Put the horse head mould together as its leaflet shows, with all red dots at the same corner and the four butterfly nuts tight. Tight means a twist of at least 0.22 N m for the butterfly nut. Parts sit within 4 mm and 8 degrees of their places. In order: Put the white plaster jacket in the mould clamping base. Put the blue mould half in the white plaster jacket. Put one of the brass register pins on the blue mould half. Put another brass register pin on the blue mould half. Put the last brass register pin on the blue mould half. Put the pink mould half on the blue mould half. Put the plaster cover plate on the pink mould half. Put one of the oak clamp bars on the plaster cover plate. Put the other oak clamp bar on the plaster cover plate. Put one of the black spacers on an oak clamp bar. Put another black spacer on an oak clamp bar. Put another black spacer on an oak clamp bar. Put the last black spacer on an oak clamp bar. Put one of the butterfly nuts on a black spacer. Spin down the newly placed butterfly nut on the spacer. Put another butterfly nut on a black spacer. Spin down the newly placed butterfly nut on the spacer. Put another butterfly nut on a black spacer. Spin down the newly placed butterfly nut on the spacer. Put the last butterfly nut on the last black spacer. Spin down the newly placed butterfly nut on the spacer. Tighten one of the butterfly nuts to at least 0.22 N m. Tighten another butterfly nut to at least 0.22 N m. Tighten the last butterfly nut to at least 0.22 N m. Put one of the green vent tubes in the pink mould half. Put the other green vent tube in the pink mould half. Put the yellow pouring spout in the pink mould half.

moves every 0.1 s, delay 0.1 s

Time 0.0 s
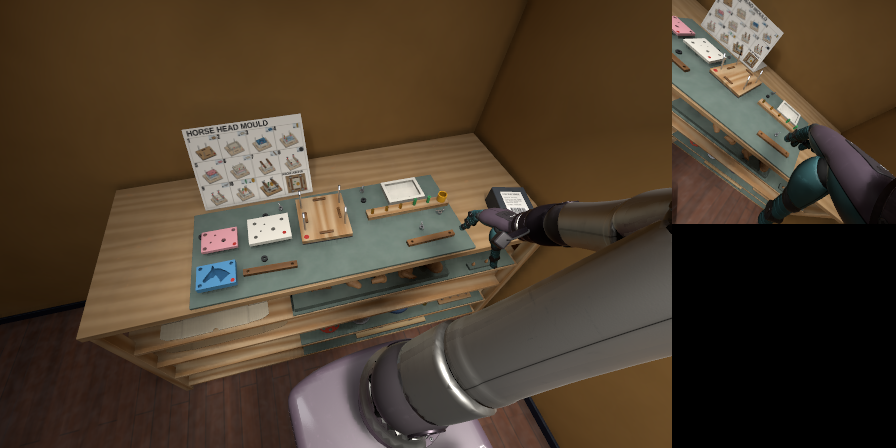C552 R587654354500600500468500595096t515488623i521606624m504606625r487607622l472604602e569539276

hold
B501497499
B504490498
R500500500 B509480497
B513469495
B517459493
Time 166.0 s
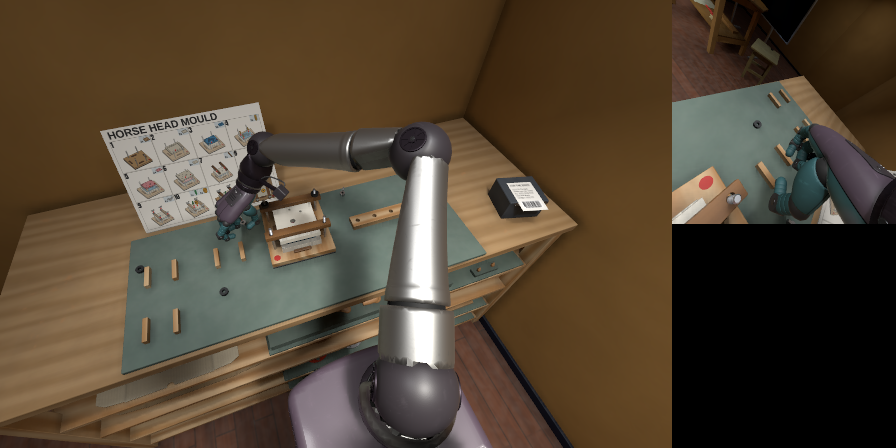C552 R439661364497600501423499436018t517524606i517571607m506543575r490540566l479539559e535581349

R476534439499500499500
R479532445
R482529454500500499500
R488524467
R493520480
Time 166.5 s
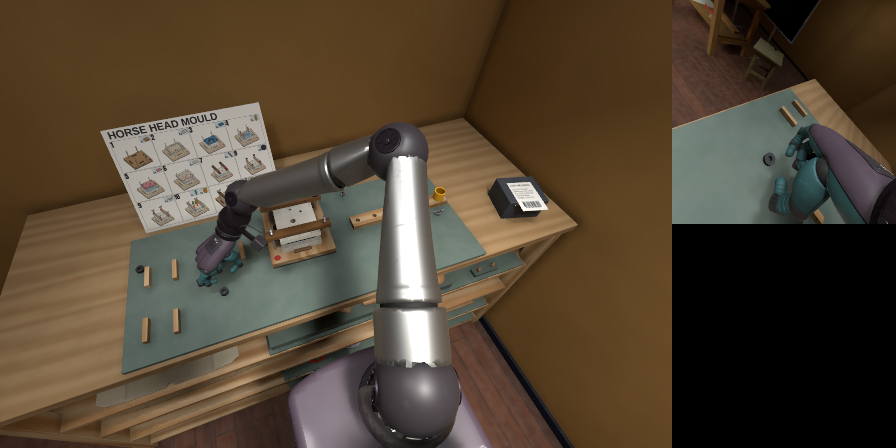C552 R429676340500600500423500436018t517524606i517571607m506543575r490540566l479539559e525582350

R498512490500500500500
R500506496
hold
hold
hold
R501505499
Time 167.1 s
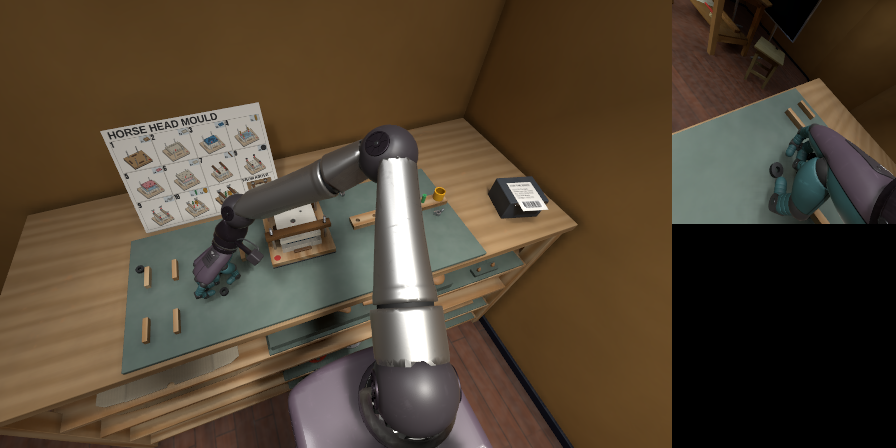C552 R428680338500600500423500436018t517524606i517571607m506543575r490540566l479539559e523583350

R501510499
R501511499
R501509500
R501508500
R501509499
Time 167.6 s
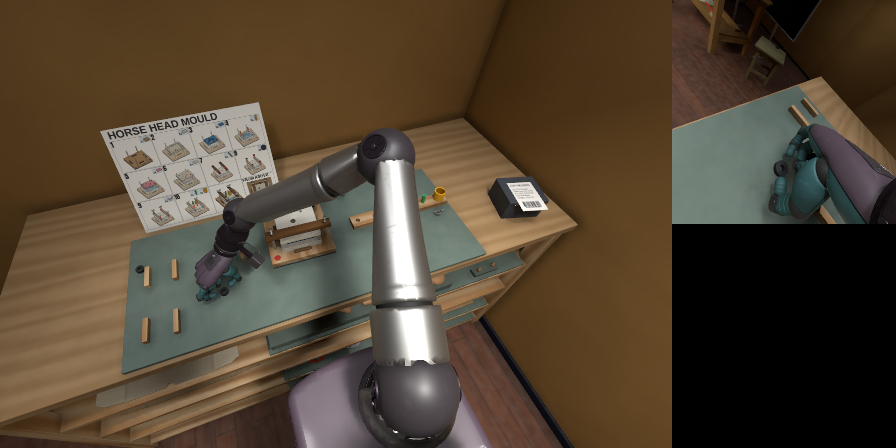C552 R428684338500600500423500436018t517524606i517571607m506543575r490540566l479539559e522585351

R501507499
hold
R501501500500500500500
Ri500500501
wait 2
Rt500505500i500496501
hold
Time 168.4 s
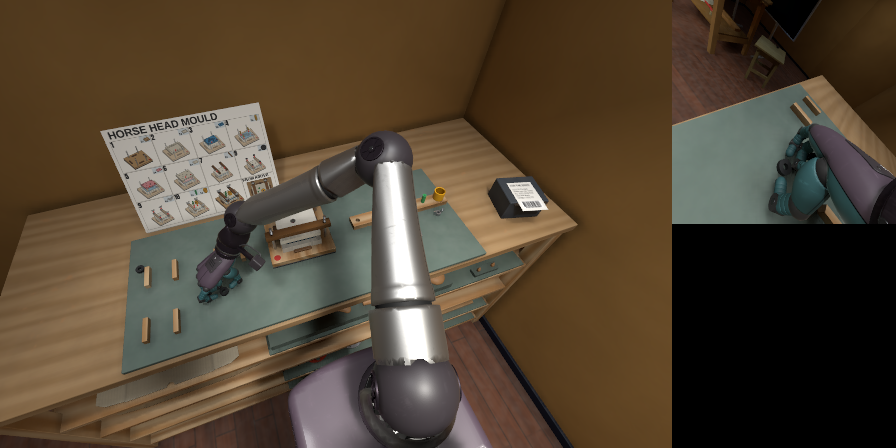C552 R428686338500600500423500436018t517524606i517570607m506543575r490540566l479539559e521587352

hold
R502501500t501502500i501495500
hold
Rt500497500i500495500
Rt499496500i500496500
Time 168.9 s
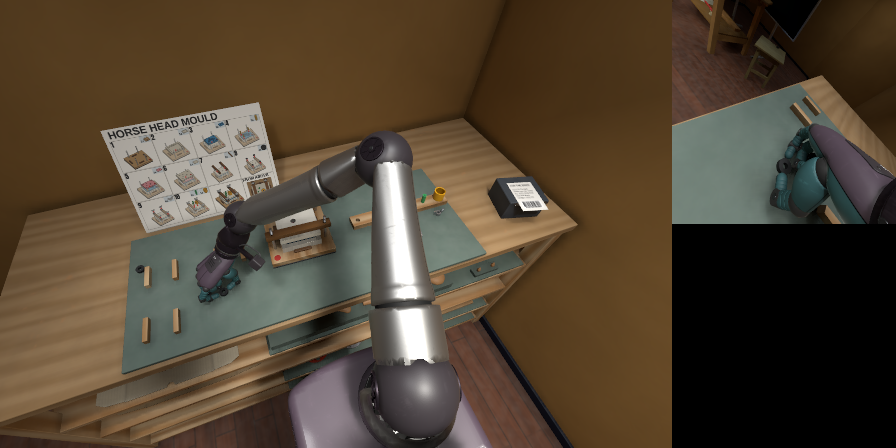C552 R428686338500600500423500436011t517529606i518566607m506543575r490540566l479539559e521587352

Ri500496500
Ri501496501
Ri500496501
Ri500496501
Ri500495500
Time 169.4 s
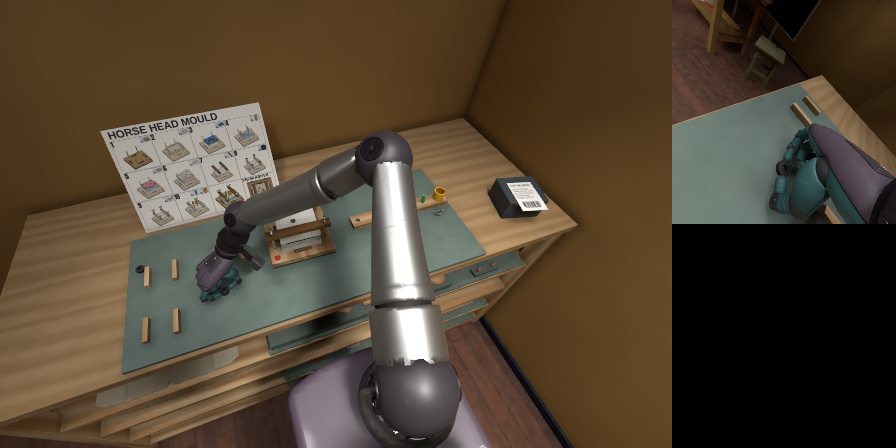C552 R428686338500600500423500436012t517525606i518562608m506543575r490540566l479539559e521587352

hold
Ri501495500
Rt500501500i500499500
Rt501504499i501497498m500500498r500500499l500500499
R503499500m500500497r500500497l501500497
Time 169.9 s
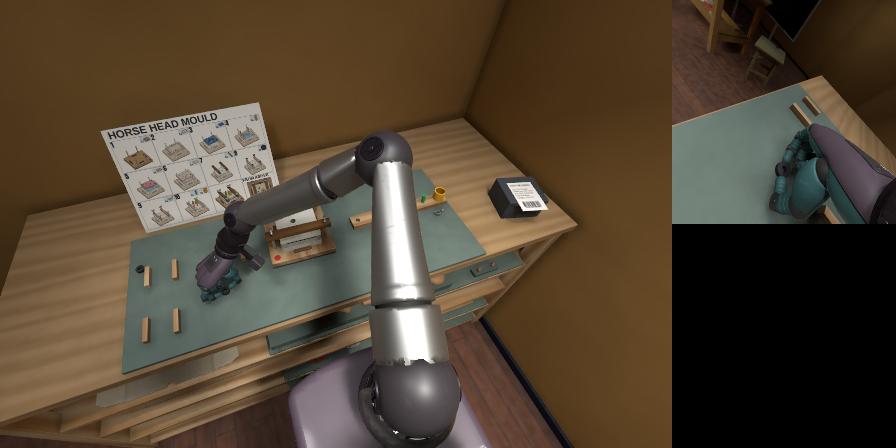C552 R428685338500600500423500436011t517526606i518559608m506543574r490540565l479539559e521587352

R502495500t501504499i501496498m500500497
R502489499m500500497r500500497
R501481499m500500497r500500497l500500498
R501474499t499502499m500500497l500500498
R501467500m500500497r500500497l500500498
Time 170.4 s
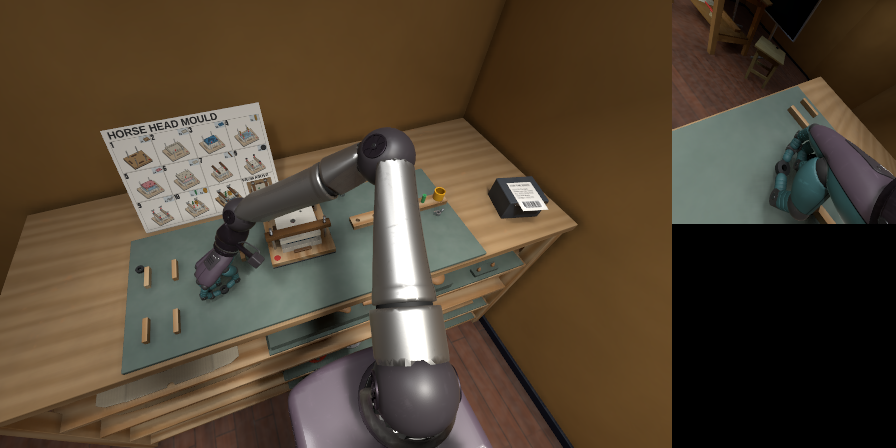C552 R428682338500600500423500436009t518528606i519560608m507543570r491540561l479539555e522585351

R504461503500498500500
R510456508500496500500m500500497r499501498l500501498
R519456516500491500500
R529459527500486500500e526497499
R539464537499481500500m500501498r500501499l500501499
